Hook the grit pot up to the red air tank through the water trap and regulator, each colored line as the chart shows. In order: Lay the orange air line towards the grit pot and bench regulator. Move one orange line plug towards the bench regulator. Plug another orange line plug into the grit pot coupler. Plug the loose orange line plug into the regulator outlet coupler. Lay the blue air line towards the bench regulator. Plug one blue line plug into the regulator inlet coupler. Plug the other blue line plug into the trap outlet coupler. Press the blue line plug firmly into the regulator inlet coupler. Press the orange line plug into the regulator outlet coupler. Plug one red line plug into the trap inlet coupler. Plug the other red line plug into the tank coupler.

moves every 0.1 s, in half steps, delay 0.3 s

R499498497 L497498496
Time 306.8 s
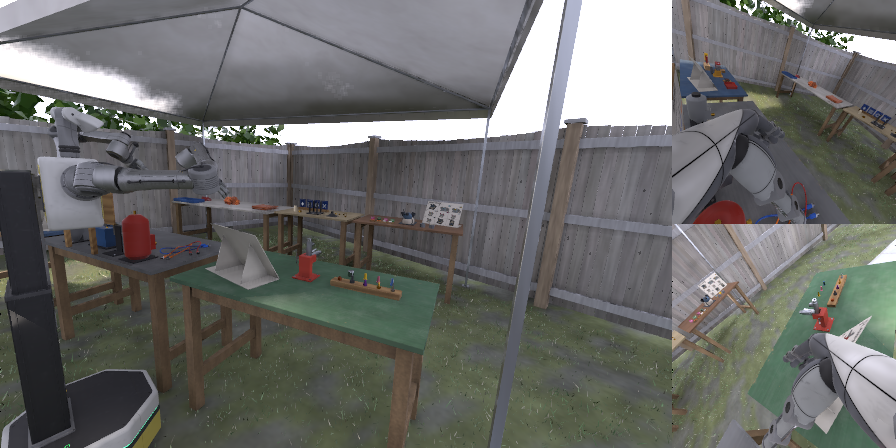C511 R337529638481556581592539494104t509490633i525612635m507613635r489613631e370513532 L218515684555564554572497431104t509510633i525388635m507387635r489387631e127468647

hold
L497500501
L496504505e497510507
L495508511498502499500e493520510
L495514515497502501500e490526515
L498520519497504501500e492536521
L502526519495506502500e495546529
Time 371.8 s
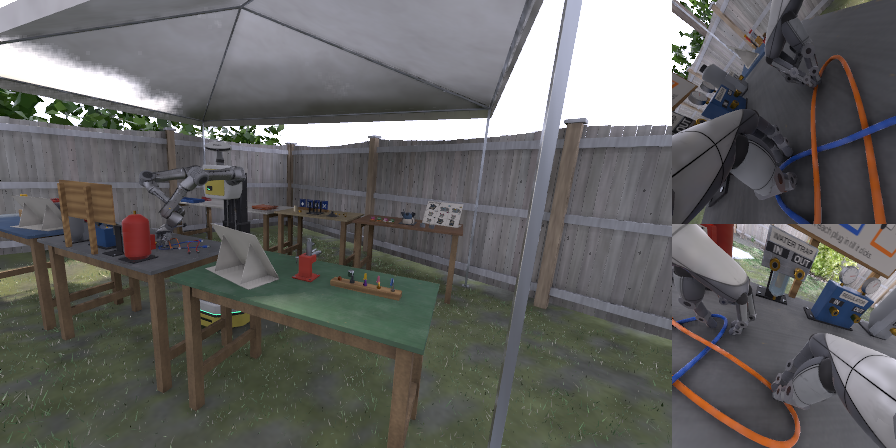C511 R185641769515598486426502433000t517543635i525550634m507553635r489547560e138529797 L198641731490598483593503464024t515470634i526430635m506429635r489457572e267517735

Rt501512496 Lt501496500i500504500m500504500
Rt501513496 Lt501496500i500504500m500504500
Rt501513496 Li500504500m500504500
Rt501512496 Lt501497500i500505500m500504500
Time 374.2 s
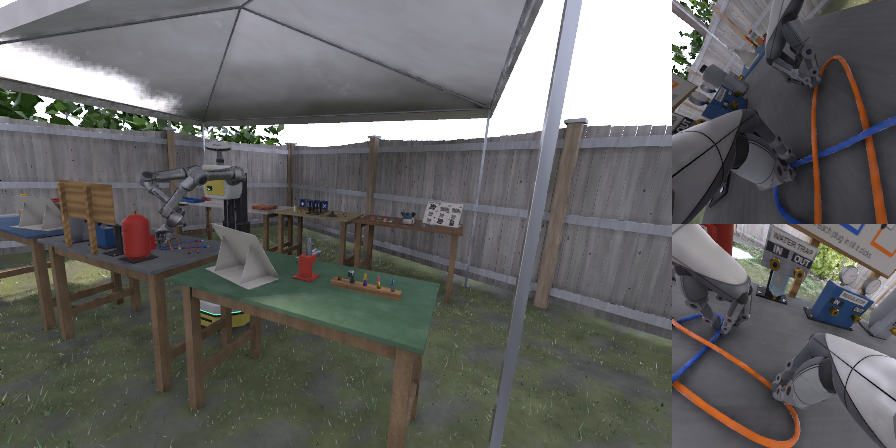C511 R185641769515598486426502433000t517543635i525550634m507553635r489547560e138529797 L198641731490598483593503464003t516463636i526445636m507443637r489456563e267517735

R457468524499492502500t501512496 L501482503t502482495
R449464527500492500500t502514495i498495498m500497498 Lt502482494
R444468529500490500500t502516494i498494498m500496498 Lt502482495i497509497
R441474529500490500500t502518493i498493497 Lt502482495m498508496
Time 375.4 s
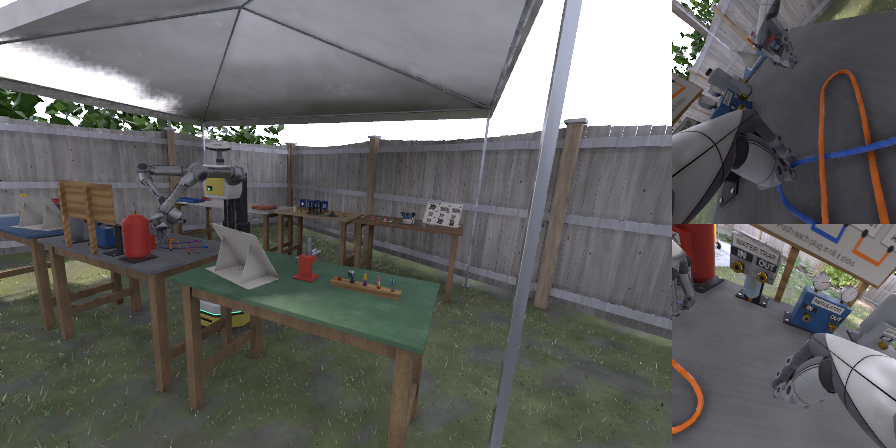C511 R155630783517598489438502422000t518546635i526555635m507553634r489545563e112514827 L198634731490598483593503464002t516462636i526444636m506444636r489453560e268510735

R440516527498494499500t501503499i500498500e485520591 Lt503479493
R442520528t500502499i499499499m500501500r500499501e492518572 L503496499500498500500t503478493
R444526529498496499500r500499502e495518562 Lt503477492i496511496m498510495
R448524524e497518552 Lt503476492
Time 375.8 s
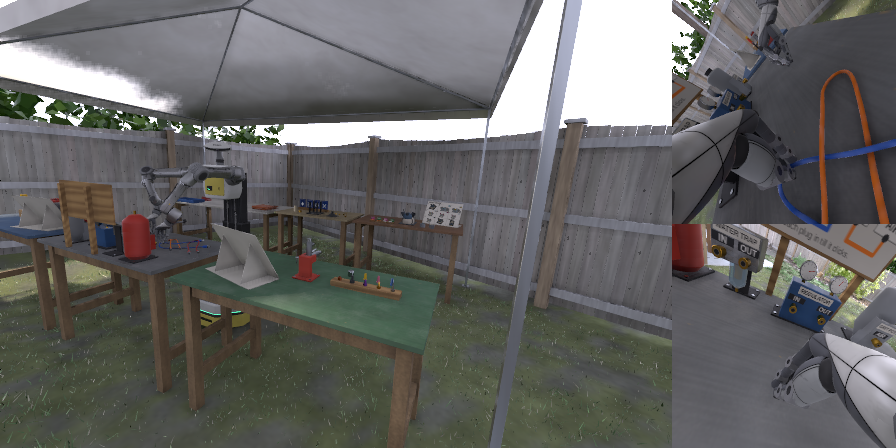C511 R140633790517598491441502419000t518545635i526555636m507553635r489545567e102521855 L198634731490598482593503464002t516462636i527445636m507444636r489453560e268511735

R463518518t501504499m500499500e500512529 Lt503476492i496512496
R476514513499498502500m500499500e500512518 L504500502t503476491
R488506506e500508509 Lt503475491
R496500503500500500500t501504499e501506503 Lt503475491i496513495m500511494
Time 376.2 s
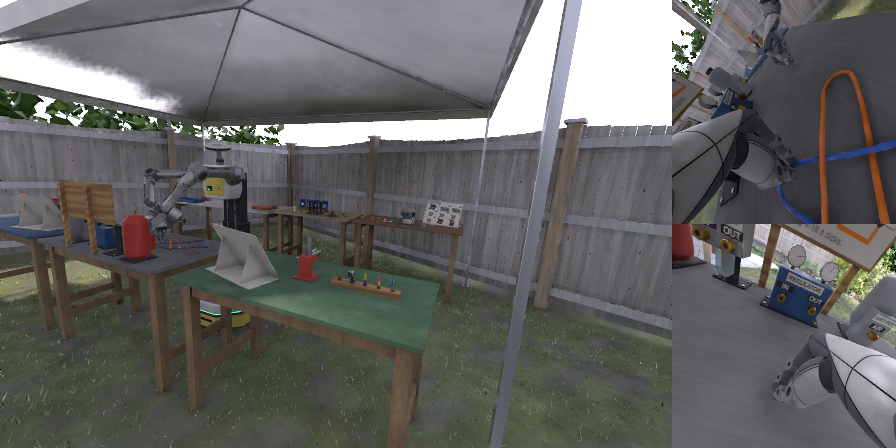C511 R128638795517598491443502418000t517543635i525553635m507554635r489544569e101524870 L198634731490598482593503464002t516462636i526444636m506444636r489453560e268510735

R502498501i501502500e501508503 Lt503475491
Rt501503499i501502500e501506498 Lt503475491i496514495
Lt503474491
Lt503474491
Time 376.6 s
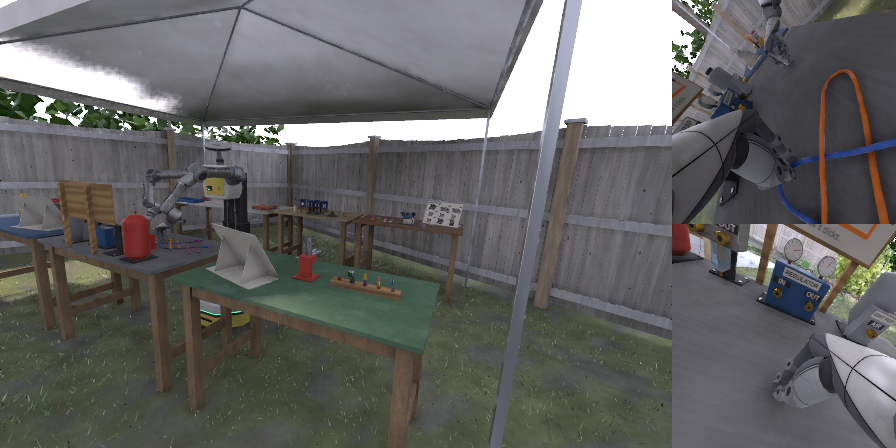C511 R126640796517598491444502417000t517543635i525553635m507553635r489544569e101526873 L198634731490598483593503464001t516462636i527444636m506444636r489453560e268511735

Rr500500501 Lt503474490
Lt503473490
Lt503473490
R506496501 Lt503473490
Lt503473490
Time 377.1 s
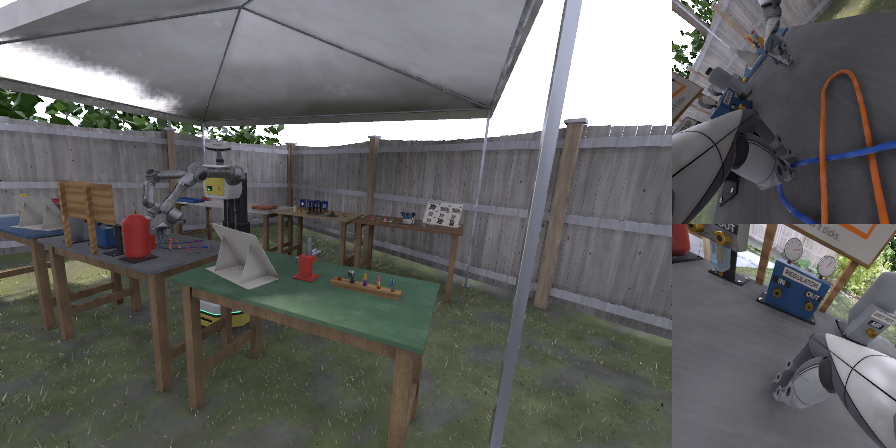C511 R126640796517598491444502417000t517543635i526553635m507553635r489544570e101526873 L198634731490598482593503464001t516462636i527445636m506445636r489453560e268511735

Ri501503500 Lt503473490
Lt503473490
Lt503473490
Lt503473490
Rt501503499 Lt503473490
Lt503473490
Lt503473490
Lt503473490
Rr500500499 Lt503473490
Lt503473490
Lt503473490
Ri501503500 Lt503473490
Ri501503500 Lt503473490
Ri501503500 Lt503473490
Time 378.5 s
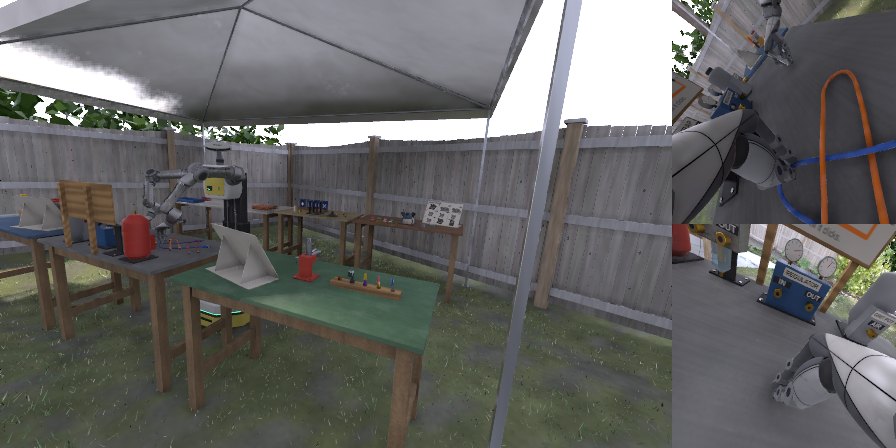C511 R126640796517598491444502417000t517543635i526553635m507553635r489544569e101526873 L198634731490598482593503464001t516462636i527445636m506445636r489453560e268511735

Lt503473490
Lt503473490
Lt503473490
Lt503473490
Lt503473490
Lt503473490
Lt503473490
Lt503473490
Rt501502499 Lt503473490
Lt503473490
Rt501503499i501503500 Lt503473490
Ri501503500 Lt503473490
Rt501504499r500500499 Lt503473490
Lt503473490
Lt503473490
Lt503473490
Lt503473490
Lt503473490
Lt503473490
Lt503473490
Rt501503499 Lt503473490
Lt503473490
Lt503473490
Lt503473490
Lt503473490
Rr500501499 Lt503473490
Lt503473490
Lt503473490
Lt503473490
Lt503473490
Lt503473490
Ri501503500 Lt503473490
Ri501503500 Lt503473490
Lt503473490
Lt503473490
Lt503473490
Lt503473490
Lt503473490
Lt503473490
Lt503473490
Lt503473490
Lt503473490
Lt503473490
Lt503473490
Lt503473490
Lt503473490
Lt503473490
Lt503473490
Lt503473490
Lt503473490
Lt503473490
Lt503473490
Lt503473490
Lt503473490
Lt503473490
Lt503473490
Lt503473490
Lt503473490
Lt503473490
Lt503473490
Lt503473490
Lt503473490
Lt503473490
Lt503473490
Lt503473490
Lt503473490
Lt503473490
Lt503473490
Lt503473490
Lt503473490
Lt503473490
Lt503473490
Lt503473490
Lt503473490
Lt503473490
Lt503473490
Lt503473490
Lt503473490
Lt503473490
Lt503473490
Lt503473490
Lt503473490
Lt503473490
Lt503473490
Ri501503500 Lt503473490
Ri501503500 Lt503473490
Ri501503500 Lt503473490
Ri501503500 Lt503473490
Ri501503500 Lt503473490
Ri501503500 Lt503473490
Lt503473490
Lt503473490
Lt503473490
Lt503473490
Lt503473490
Lt503473490
Lt503473490
Lt503473490
Lt503473490
Lt503473490
Lt503473490
Lt503473490
Lt503473490
Lt503473490
Lt503473490
Lt503473490
Lt503473490
Lt503473490
Lt503473490
Lt503473490
Lt503473490
Lt503473490
Lt503473490
Lt503473490
Lt503473490
Lt503473490
Lt503473490
Lt503473490
Lt503473490
Lt503473490
Lt503473490
Lt503473490
Lt503473490
Lt503473490
Lt503473490
Lt503473490
Lt503473490
Lt503473490
Lt503473490
Lt503473490
Lt503473490
Lt503473490
Lt503473490
Lt503473490
Lt503473490
Lt503473490
Lt503473490
Lt503473490
Lt503473490
Lt503473490
Lt503473490
Lt503473490
Lt503473490
Lt503473490
Lt503473490
Lt503473490
Lt503473490
Lt503473490
Lt503473490
Lt503473490
Lt503473490
Lt503473490
Lt503473490
Lt503473490
Lt503473490
Lt503473490
Lt503473490
Lt503473490
Lt503473490
Lt503473490
Lt503473490
Lt503473490
Lt503473490
Lt503473490
Lt503473490
Lt503473490
Lt503473490
Lt503473490
Lt503473490
Lt503473490
Lt503473490
Lt503473490
Lt503473490
Lt503473490
Lt503473490
Lt503473490
Lt503473490
Lt503473490
Lt503473490
Lt503473490
Lt503473490
Lt503473490
Lt503473490
Lt503473490
Lt503473490
Lt503473490
Lt503473490
Lt503473490
Lt503473490
Lt503473490
Lt503473490
Lt503473490
Lt503473490
Lt503473490
Lt503473490
Ri500503500 Lt503473490
Lt503473490
Lt503473490
Rt501504498i501503500 Lt503473490
Ri501503500 Lt503473490
Ri501503500r500500499 Lt503473490
R510492498500502500500t500502499i501505501m500501500 Lt503473490
R524484492498504499500t499495500i502510501m500508500r500499502e501512503 Lt503473490
R546472482498508499500t498487500i502512500m500515501r500499504e502518496 Lt503473490
R565462476498512499500t498486500i501512499m500515500r500499505 Lt503473490
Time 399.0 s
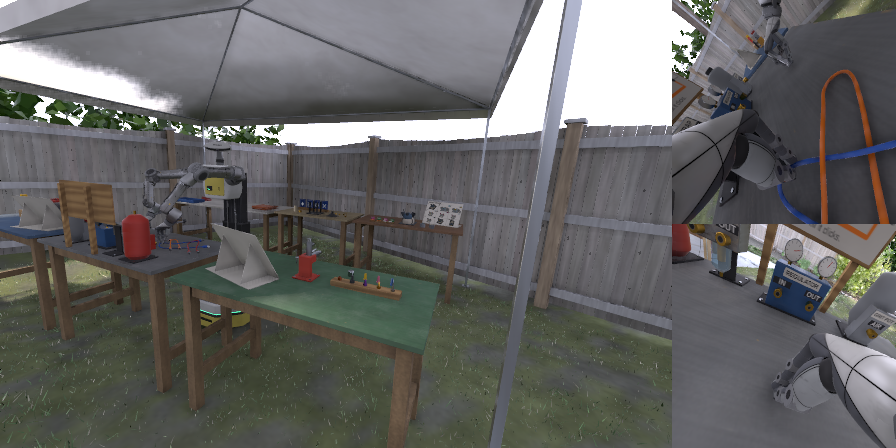C511 R126640796517598491444502417000t517543634i526553635m507553635r489545567e101526873 L198634731490598482593503464001t516462636i527445636m506445636r489453560e268511735

R580456468498514499500i500512499m500510500 Lt503473490
R586458464499516497500i499508500m500504500 Lt503473490
R592466460499518497500t500499500 Lt503473490
R595476459497518496500t500500501 Lt503473490
